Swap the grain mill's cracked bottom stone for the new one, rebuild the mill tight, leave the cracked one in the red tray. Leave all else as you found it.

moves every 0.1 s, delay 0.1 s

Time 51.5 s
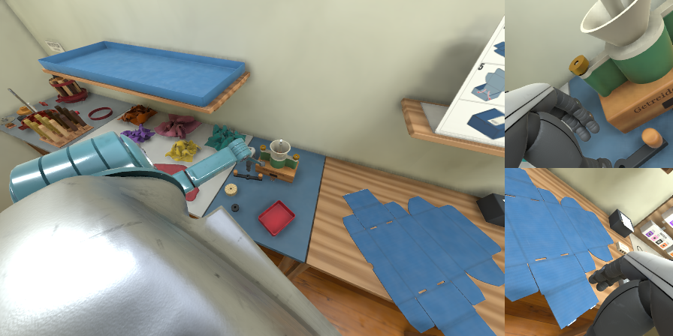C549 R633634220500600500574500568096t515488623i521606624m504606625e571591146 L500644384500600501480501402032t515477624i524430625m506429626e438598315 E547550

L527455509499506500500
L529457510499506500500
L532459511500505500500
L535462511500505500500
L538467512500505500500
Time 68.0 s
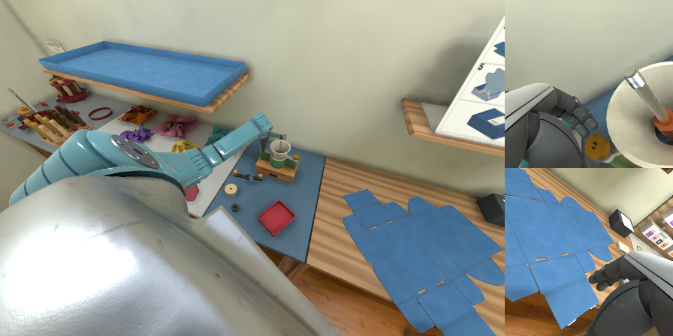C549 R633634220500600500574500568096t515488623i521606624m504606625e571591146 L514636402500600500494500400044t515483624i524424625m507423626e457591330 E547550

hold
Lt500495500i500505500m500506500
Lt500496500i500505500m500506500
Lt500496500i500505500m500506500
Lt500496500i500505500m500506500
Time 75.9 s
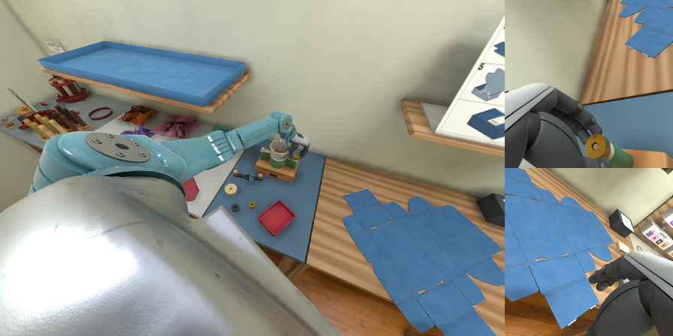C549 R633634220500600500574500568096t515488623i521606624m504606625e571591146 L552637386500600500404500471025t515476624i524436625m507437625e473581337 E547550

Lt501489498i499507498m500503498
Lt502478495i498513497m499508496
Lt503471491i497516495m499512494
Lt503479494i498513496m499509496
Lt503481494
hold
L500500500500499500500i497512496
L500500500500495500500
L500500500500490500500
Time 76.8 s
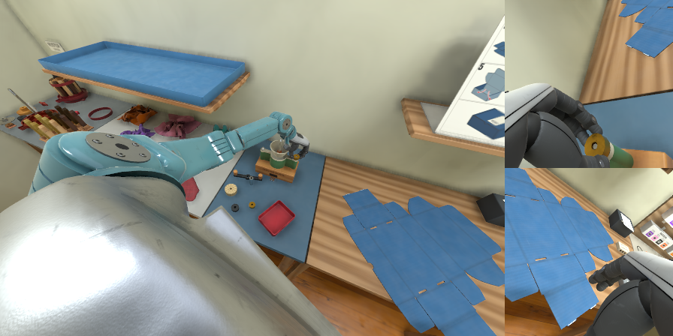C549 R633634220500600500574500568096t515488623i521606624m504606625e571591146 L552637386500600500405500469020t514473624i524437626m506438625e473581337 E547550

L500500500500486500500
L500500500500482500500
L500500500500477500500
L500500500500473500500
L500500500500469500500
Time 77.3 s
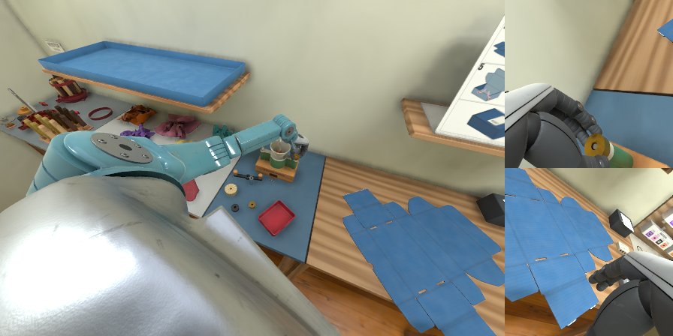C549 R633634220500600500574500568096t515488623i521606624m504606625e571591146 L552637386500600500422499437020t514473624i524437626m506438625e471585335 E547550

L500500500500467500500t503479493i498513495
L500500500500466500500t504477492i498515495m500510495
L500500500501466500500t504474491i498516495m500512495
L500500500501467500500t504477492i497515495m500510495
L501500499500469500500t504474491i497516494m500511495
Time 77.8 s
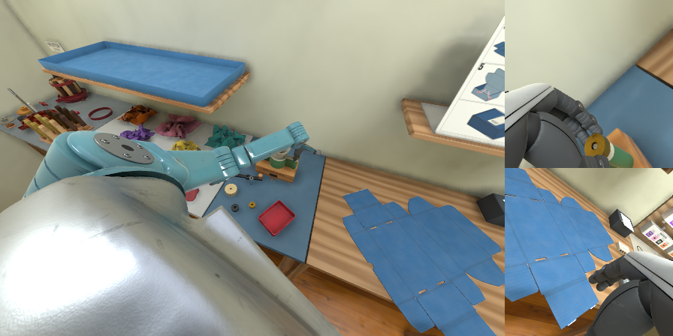C549 R633634220500600500574500568096t515488623i521606624m504606625e571591146 L552637386500600500471500404020t514473624i525438626m506438624e480589329 E547550

L501500499500471501500t505472490m499512495
L501500499500474501500
L501500499500484500500
L501500500500494500500i496516494
hold
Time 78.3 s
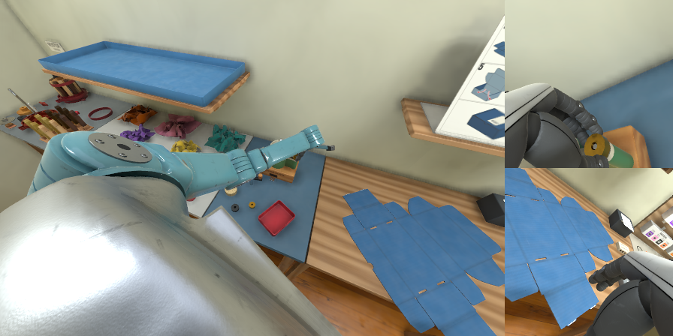C549 R633634220500600500574500568096t515488623i521606624m504606625e571591146 L552637386500600500507500400020t513473624i524438625m505438625e489587325 E547550

Lt505475491i497515494m500511495
Lt505481494i498512496m501508497
Lt502490497i499506498m500504498
Lt499500500i499500500m499500500
Lt499500500i500499500m499499500
Lt500501500i500499500m500499500
L500500499500511500500t501501500i500498500m500498500e487502505
L500501500500532500500t501502500i500498500m500498500
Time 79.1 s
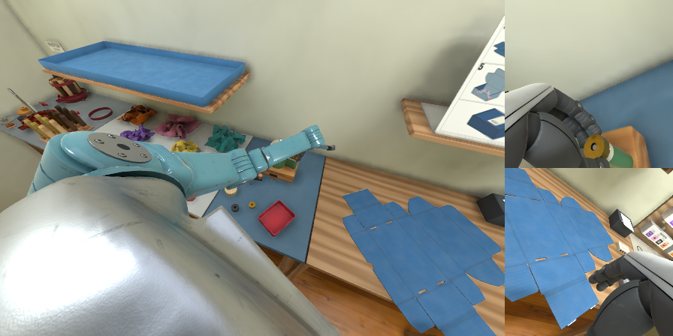C549 R633634220500600500574500568096t515488623i521606624m504606625e571591146 L552637386500600500505500400025t513475624i524435626m505435625e488587326 E547550

L505501504500536500500t501507500i500490500m500491500
L515500511499521500500t501508500i500489499m501487499
L521500522i500492500m501491500
L517500533t502500500i500497500
L498500533
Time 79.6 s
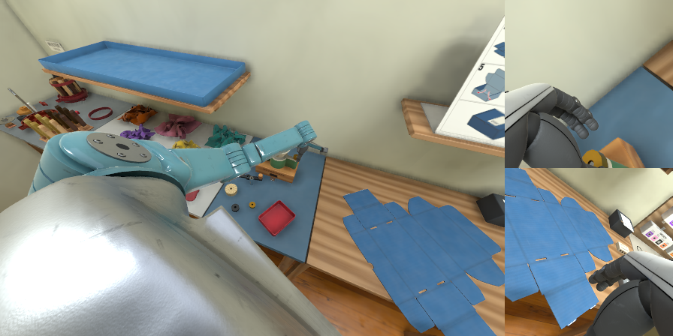C549 R633634220500600500574500568096t515488623i521606624m504606625e571591146 L559638392499600499468499405051t516490624i524424625m506423625e491581331 E547550

L474500523t498492500
L468500500t497495500
L480501472t497499500
L503500466t499501500
L523501480
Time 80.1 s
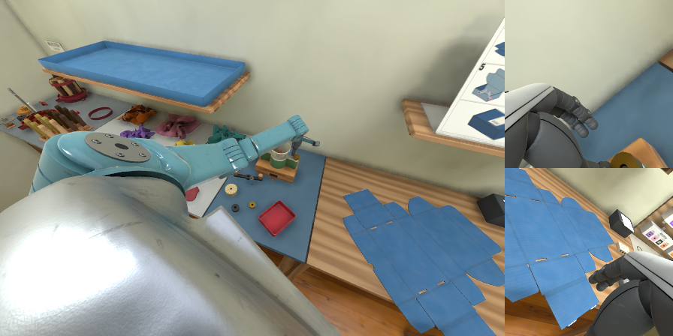C549 R633634220500600500574500568096t515488623i521606624m504606625e571591146 L551637393499600500468499405040t512478624i524424626m506423625e481587330 E547550

L530500504t505504501
L523499526t509498501
L502499533t508490500
L476499524t501487500
L468500500t498491499
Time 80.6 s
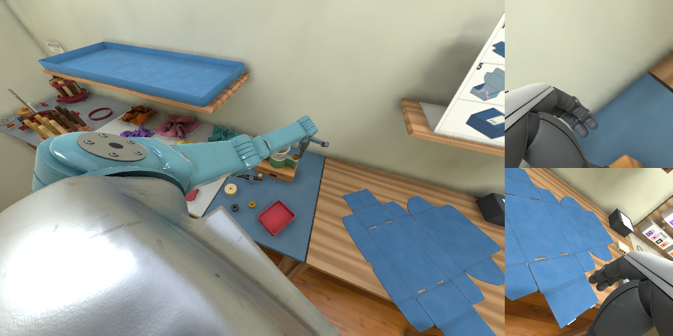C549 R632634220500600500574500568096t515488623i521606624m504606625e570591146 L557637398499600499468499405046t520485625i524424626m506423625e489580332 E547550

L480501473t496497500e462525495
L503500466t497502500e483517492
L524501479t499508501e513501493
L531500503500500499500t505509501e533485498
L526499524t510502501
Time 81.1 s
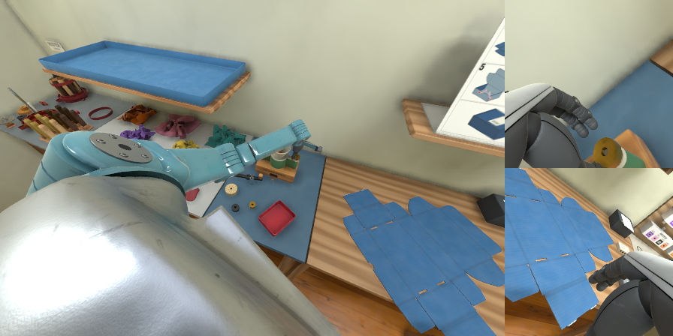C549 R633634220500600500574500568096t515488623i521606624m504606625e571591146 L555638390499600499468499405050t506488624i524424626m506423625e487584330 E547550

L505499532t512490501
L478499526t504483500
L468500502t498487499
L478501473t494494499
L501501465t494501500
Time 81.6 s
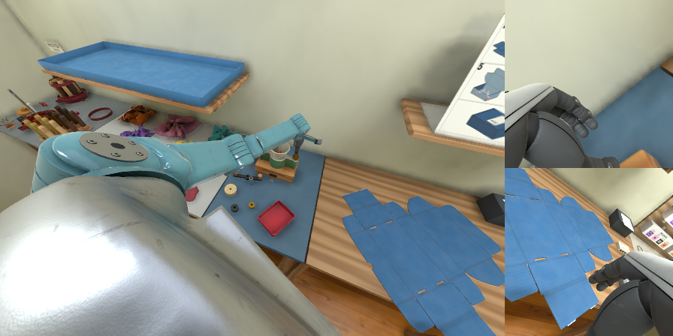C549 R633634219500600500574500568096t515488623i521606624m504606625e571591146 L551637397500600500469500405036t520474623i524424626m506423625e482585331 E547550

L524502478t498508501
L532501502t504510502
L528500523t512506502
L509499529t519493502
L487497525t523479502
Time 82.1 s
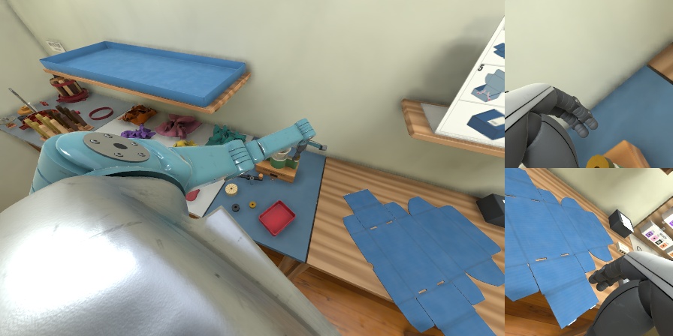C549 R633634220500600500574500568096t515488623i521606624m504606625e572591147 L557638396498600498468498405066t499505622i524424626m506423625e491581332 E547550

L481498508t524471501
L490500476t520475499
L505499464t511487498
L525499476t509500500
L534501500t511506501
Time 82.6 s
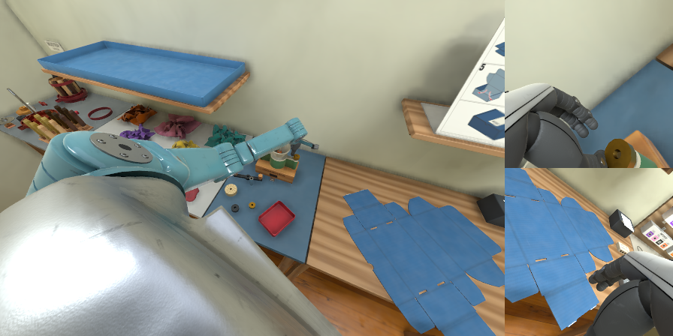C549 R633634220500600500574500568096t515488623i521606624m504606625e572591146 L551638392499600500468500405029t514468622i524424626m506423625e483587330 E547550

L533501520t516508502
L516500523t524505501
L489500514t522507501
L472499498t497506501e466516504
L480499473t488504501e463524496
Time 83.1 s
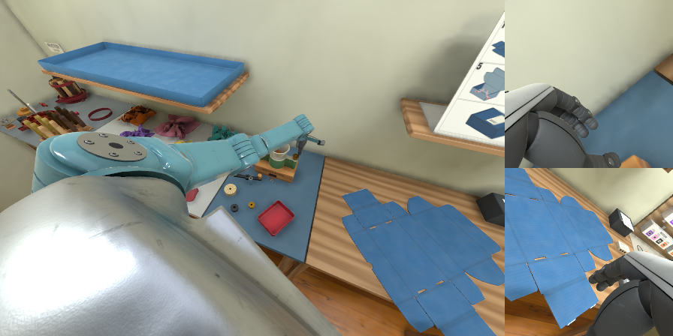C549 R632634220500600500574500568096t515488623i521606624m504606625e570591146 L553638400500600500468500405040t530478623i524424626m506423625e484582333 E547550

L496501461t489508502
L507501464t491517502
L510499477t499518502
L506498492t500507500
L501500499t501500500
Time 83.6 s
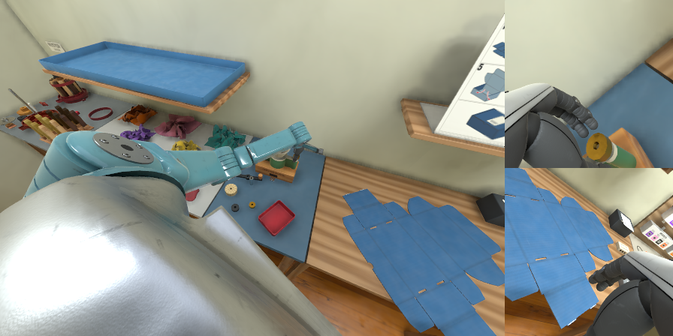C549 R633634220500600500574500568096t515488623i521606624m504606625e571591147 L552637387500600500469500405047t513486625i524424626m506423625e479589330 E547550

Lt502497500
Lt502496500
hold
L500502501
L500503501
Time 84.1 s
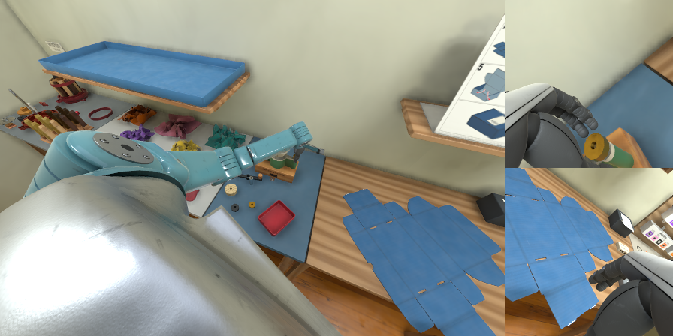C549 R633634220500600500574500568096t515488623i521606624m504606625e571591146 L552637386500600500469500405045t515483624i524424626m506423625e479588329 E547550

L501502500
hold
hold
L501501501
L511501508
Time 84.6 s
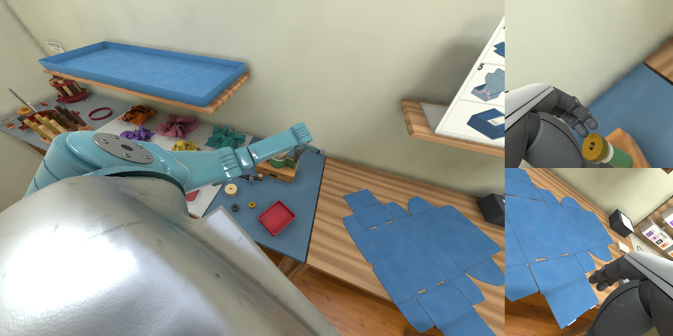C549 R633634220500600500574500568096t515488623i521606624m504606625e571591146 L553637386500600500469500405044t515483624i524424626m506423625e480588329 E547550

L520500516
L519500527
L508500535
L486500529
L469500513t496495499
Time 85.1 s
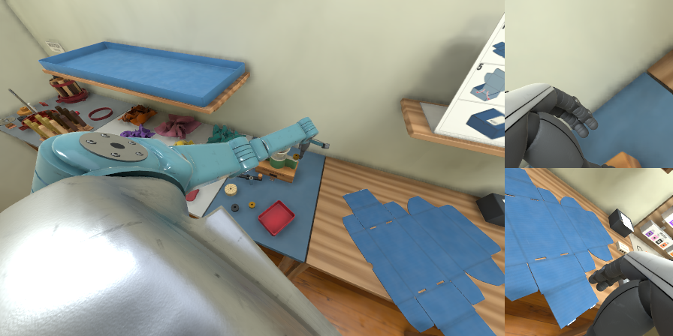C549 R633634220500600500574500568096t515488623i521606624m504606625e570591146 L559637398500600499469499405046t518484625i524424626m506423625e491579332 E547550

L474500485
L491500464t498501500
L513500471
L528501491t504504501
L527500516t506501501
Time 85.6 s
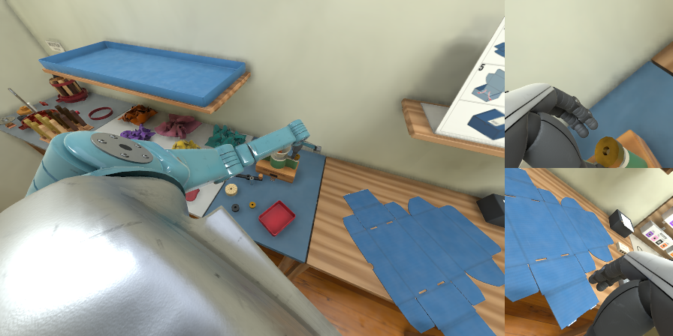C549 R633634220500600500574500568096t515488623i521606624m504606625e571591146 L554638390500600500468500405048t510486624i524424626m506423625e485586330 E547550

L513500533t506493500
L487500529t501492500
L470499512t498495500
L475499485t498499500
L491500464t498501500e469524492
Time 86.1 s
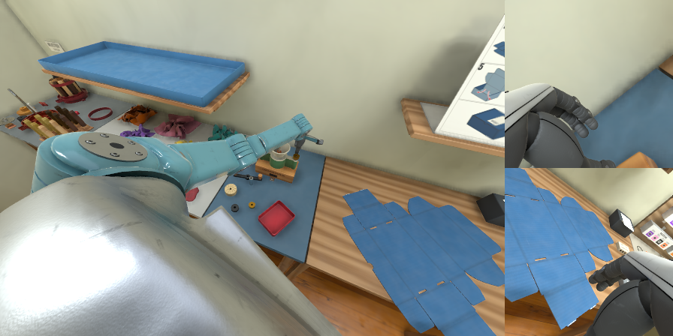C549 R633634220500600500574500568096t515488623i521606624m504606625e571591146 L552637399500600500469500405042t517481625i524424626m506423625e484584332 E547550

L503499464t499502500e483516492
L509496476t502502500
L506496490
hold
hold
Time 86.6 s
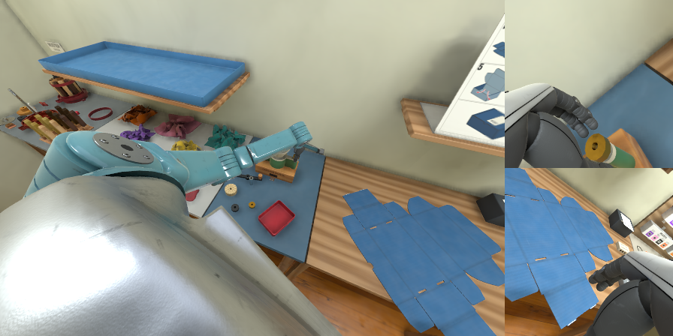C549 R633634220500600500574500568096t515488623i521606624m504606625e571591146 L552636386500600500469500405044t515483624i524424626m506423625e479588329 E547550

hold
hold
Lt500495500i500505500m500505500
hold
Lt500495500i500505500m500505500
Lt500496500i500506500m500505500
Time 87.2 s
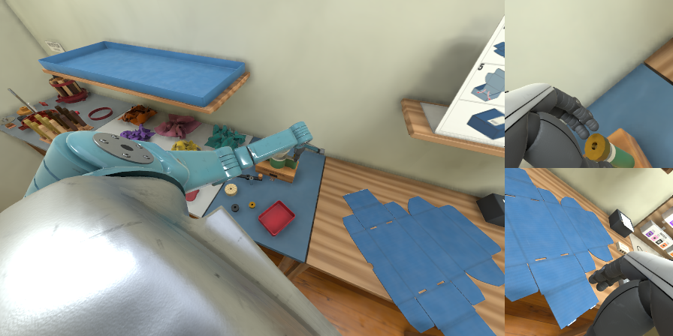C549 R633634220500600500574500568096t515488623i521606624m504606625e571591146 L552636386500600500469500405036t515479624i524428626m506427625e479588329 E547550

Lt500496500i500505500m500505500
Lt500496500i500506500m500505500
Lt500495500i500506500m500505500
Lt500500499i500506500m500505500
Lt500501500i500501500m500505500
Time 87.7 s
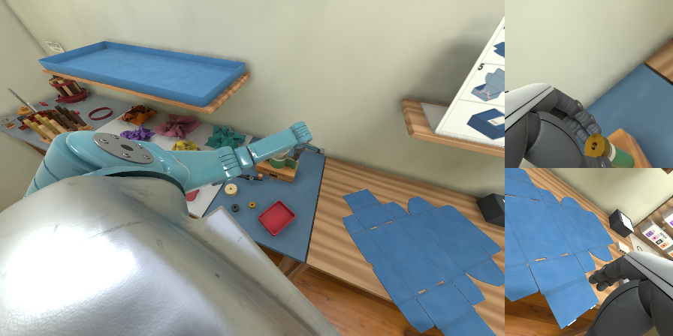C549 R633634220500600500574500568096t515488623i521606624m504606625e571591146 L552636386500600500469500405024t515474625i524435626m506435625e479588329 E547550

Lt501494499i500502499m500501499
L500500499t501488498i499504499m500501499
L500498499t501487497i499505498m500502498
L500496499
L500496500t501490498i499507498m500505498
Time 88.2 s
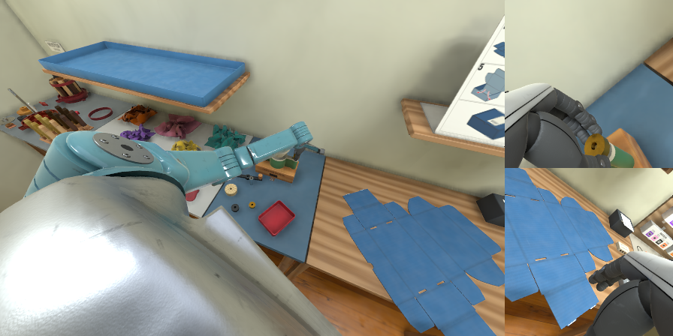C549 R633634220500600500574500568096t515488623i521606624m504606625e571591146 L552636386500600500469500405022t515473624i524436626m506435625e479588329 E547550

L500497500
Lt501490498
Lt501489497
hold
Lt502487497i499507498m500506498
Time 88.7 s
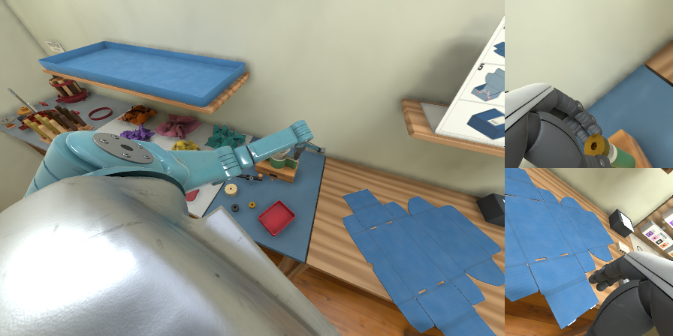C549 R633634220500600500574500568096t515488623i521606624m504606625e571591146 L552635386500600500469500405022t515473624i524437626m506435625e479588329 E547550

L500498500t502486497i499508498
L500489500
L500481499
L498484491500498500500
L497494481500496500500
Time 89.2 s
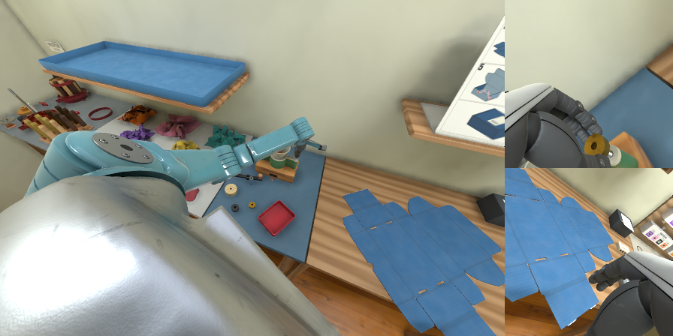C549 R633634220500600500574500568096t515488623i521606624m504606625e571591146 L552630386500600500469500405021t515473624i524437626m506435625e478588330 E547550

L496510470500493500500
L495523461500492500500
L494531457500491501500
L494533457500490500500
L494535459500490500500
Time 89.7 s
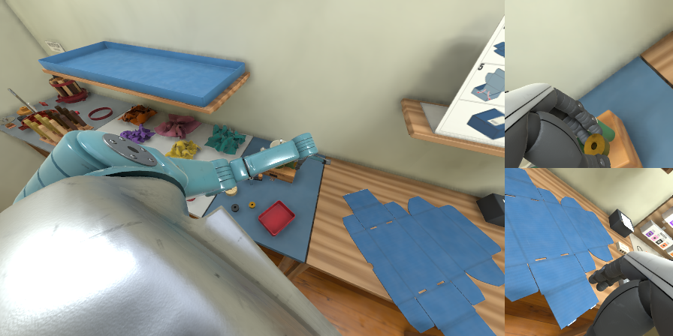C549 R633634220500600500574500568096t515488623i521606624m504606625e571591146 L550639368500600500482500402021t515473625i524437626m506435625e475598319 E547550

L494537460500490500500e497516475
L495540463500490501500e500513476
L495541467500491501500
L497538478500493500500
L498533488500495500500
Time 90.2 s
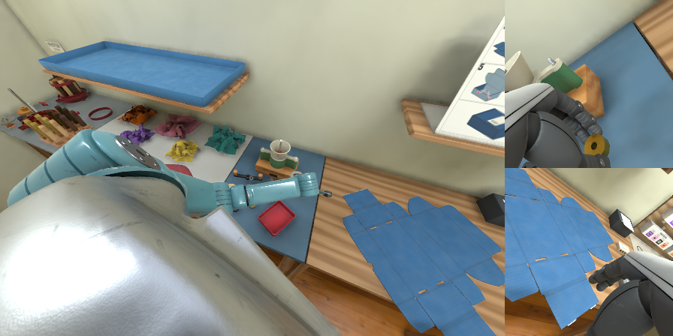C549 R633634220500600500574500568096t515488623i521606624m504606625e571591146 L546659349499600500499500400021t515473625i524437626m506435625e475604307 E547550

L499524496
L500515499
L500507500
hold
hold
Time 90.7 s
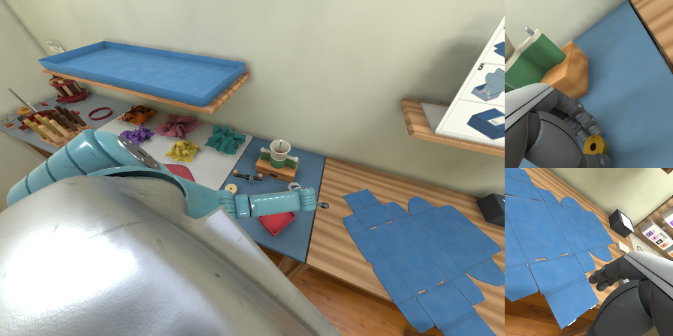C549 R633634220500600500574500568096t515488623i521606624m504606625e571591146 L546668347500600500503500400020t515472625i524438626m506435625e477605305 E547550

hold
Lt501493498i499503499m500503499
Lt501500500i500501500m500501500
Lt500501500i500499500m500499500
Lt500501500i500498500m500498500
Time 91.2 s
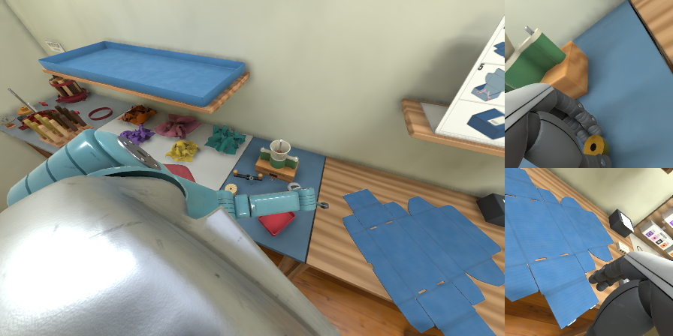C549 R633634220500600500574500568096t515488623i521606624m504606625e571591146 L546668347500600500503500400023t516474625i524437626m506435625e477605305 E547550

Lt500501500i500497500m500497500
L500499500t500499500i500500499m500500499
L500492500t500505500i500494500m500495500
L500483501t500510500i500488500m500490500
L500473502500501499500t500514499i500483500m500485500
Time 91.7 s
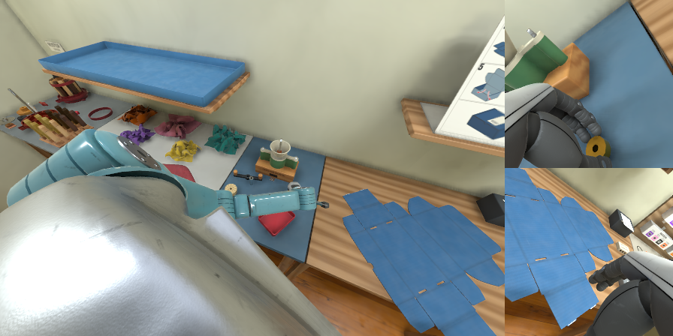C549 R633634220500600500574500568096t515488623i521606624m504606625e571591146 L546665347500600500503500400035t516479625i524429626m506428625e476605305 E547550

L499466503500503499500t499516500i499483500m500483500
L498463506500504500500t499517500i499483500m500483500e491496513
L497463509500505501500t500518500i500483500m500483500e492494516
L497464513500506501500t500517499i500483499m500483500e493493517
L496466515499506500500t500512498i500488498m500488500
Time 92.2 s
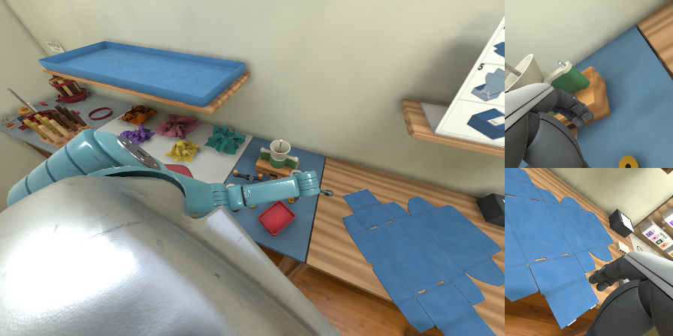C549 R633634220500600500574500568096t515488623i521606624m504606625e571591146 L545646351500600500495500400090t515506625i524400626m507400625e471603312 E547550

L495466517499505500500m500493500
L495467519500505500500
L495468521500505500500t500501500i500499500
L494469523500506500500
L493471523500506500500
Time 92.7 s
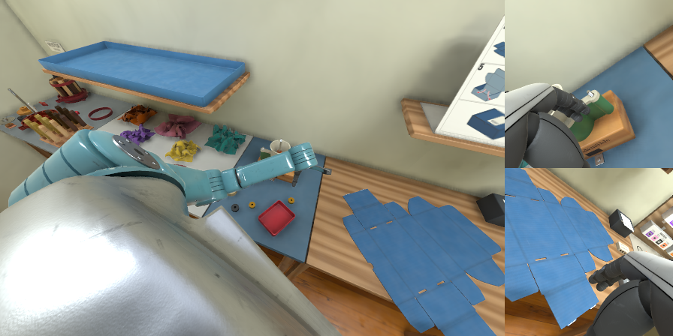C549 R633634220500600500574500568096t515488623i521606624m504606625e571591146 L542629361500600500485500401096t515512623i524394624m507394625e469598320 E547550

L493471524500505500500
L493473526500505500500
L493474528500505500500e494484520
L492476529500506500500
L491478530500506500500
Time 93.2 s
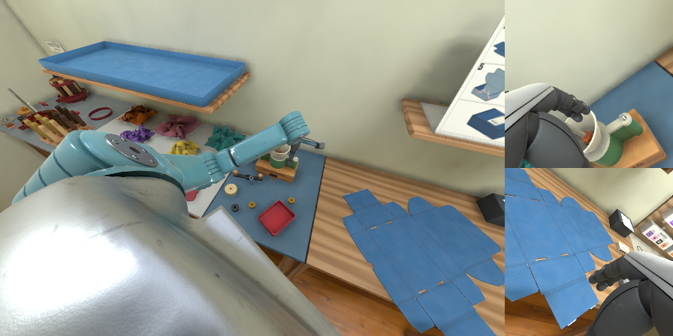C549 R633634220500600500574500568096t515488623i521606624m504606625e571591146 L539615375500600500475500403096t515512623i524394624m507394625e466590330 E547550

L491483532500505500500
L491488534500505500500
L491502533500505500500
L492515529501505500500
L494527519501506500500
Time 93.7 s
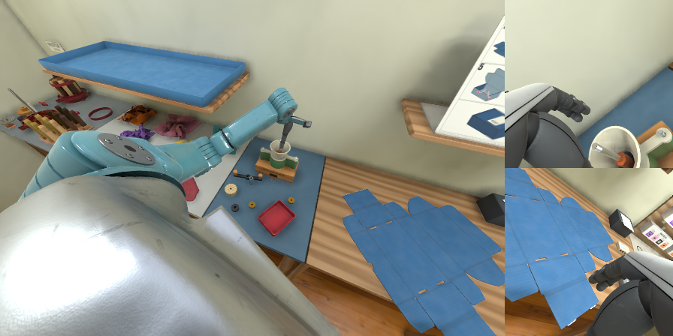C549 R633634220500600500574500568096t515488623i521606624m504606625e571591146 L534613392500600500466500406096t515512623i524394624m507394625e464585336 E547550

L496533510500505500500
L498534504500503500500
L500530501
L500525500
L500519500t500498501i500506501m500503500
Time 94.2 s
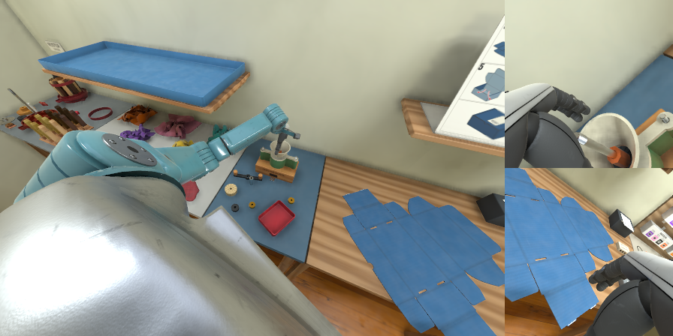C549 R633634220500600500574500568096t515488623i521606624m504606625e571591146 L533628394500600500461500408096t515512623i524394624m507394625e462588333 E547550

L500511500500501499500t500496501i500508501m500505500
Lt500495501i500507501
Lt500499500i500505500m500505500
Li500499500m500505500
Li500499500m500505500
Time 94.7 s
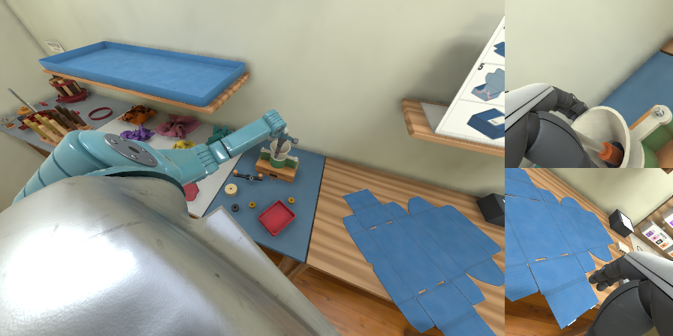C549 R633634220500600500574500568096t515488623i521606624m504606625e571591146 L533631394500600499460500408094t515511623i524402625m507401625e462589332 E547550

Lm500505500
Li500501500m500505500
Lm500505500
Lm500505500
Lt500497501i500501500m500501500
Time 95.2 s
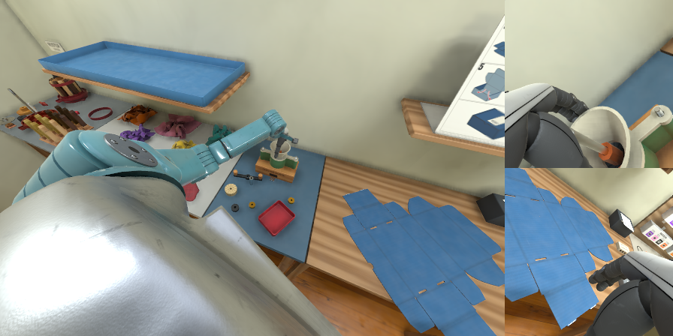C549 R633634220500600500574500568096t515488623i521606624m504606625e571591146 L533631394500600500460500408090t515510624i524402625m506408625e462589332 E547550

Lt500491502i500504501m500502500
Lt500485503i500507501m500505499
Lt501482503i499508501m500508499
Lt501484503i499508501
Lt501483502i499509501m500509499
L501497500501499500500
L501491500t501484502m500509500
L501481500
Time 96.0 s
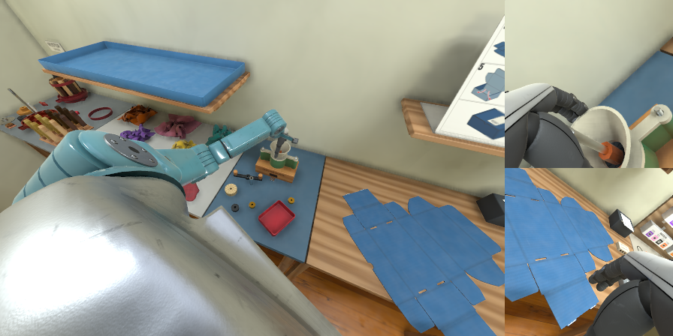C549 R633634220500600500574500568096t515488623i521606624m504606625e571591146 L533631394500600500461500408084t515506624i524405625m506409625e462589332 E547550

L500470500
L500462500
L500459500
L500458500
L500458500
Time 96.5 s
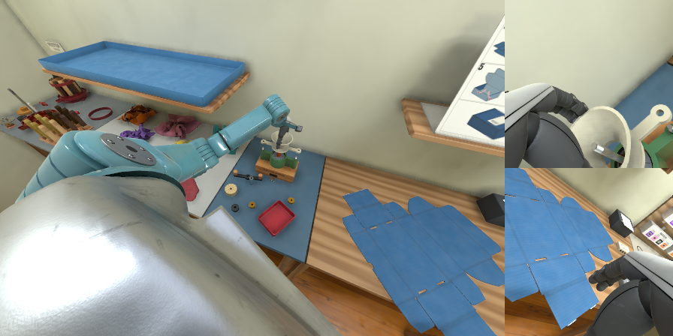C549 R633634220500600500574500568096t515488623i521606624m504606625e571591146 L533614394501600500461501408084t515506624i524405625m506409626e463584336 E547550

L502459498500502501500
L505461494500505501500e505484511
L512469485500510500500
L519482475499514500500
L524495468499517500500
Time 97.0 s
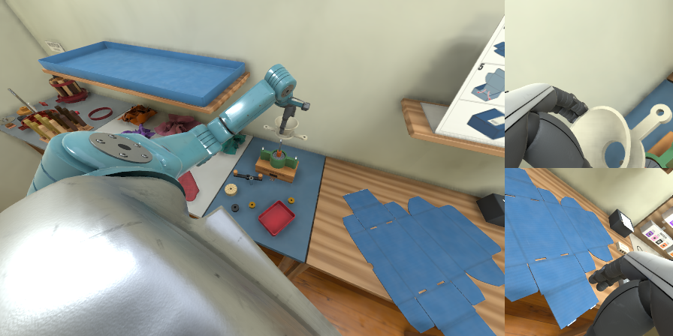C549 R633634220500600500574500568096t515488623i521606624m504606625e571591146 L537595390500600501452501412084t515506624i524405625m506409626e466578340 E547550

L526504466500518500500
L525512467500519500500
L523518469500519500500
L522524471500519500500
L520528474499518500500
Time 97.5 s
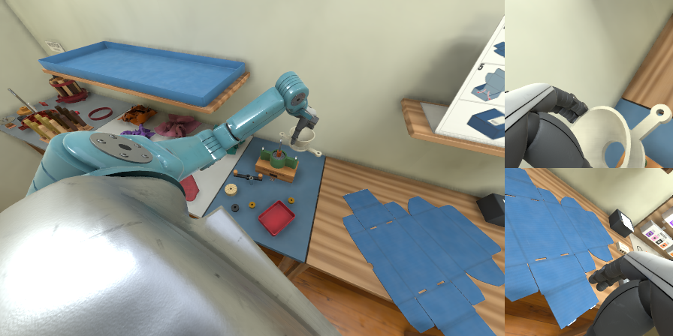C549 R633634220500600500574500568096t515488623i521606624m504606625e571591146 L549600373500600501426500433084t515506624i524405625m506409626e468583337 E547550

L518532477499518500500
L515534480500518499500
L513537482500518499500
L511538485500518500500
L509539488500518500500t499484502
